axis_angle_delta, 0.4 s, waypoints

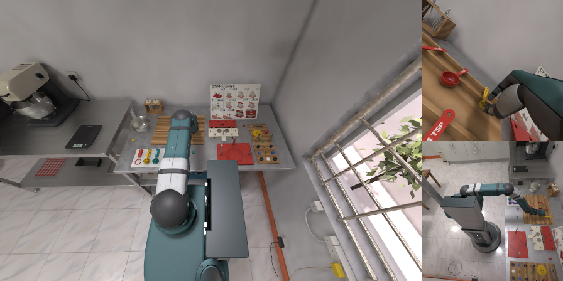R 81 -742 57, 0 -42 -91, 1 -91 42, 4, tips 15 33 125, 16 60 125, 7 43 74. Base. Head -90 53. Camera -60 99 922, 0 -60 -80, -100 0 0

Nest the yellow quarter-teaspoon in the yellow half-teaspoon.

position: 0.0 -0.1 -2.8; rotation: -0.33 -0.83 -0.45 0.9; gripper: 0.4; index: 0.0 0.0 0.0; middle: 0.0 0.0 0.0
base: 0.0 0.0 0.0
